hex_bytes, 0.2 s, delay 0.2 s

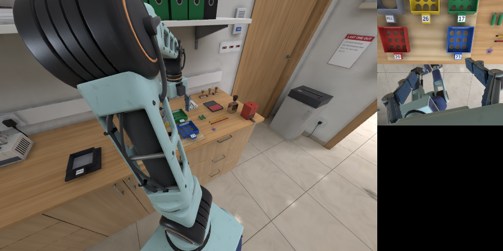R -56 381 496, 1 100 -1, 74 0 67, 125. Base. Camera 598, 0 67 74, 100 0 0

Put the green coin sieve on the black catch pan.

9E889392780B8028B5182800800800
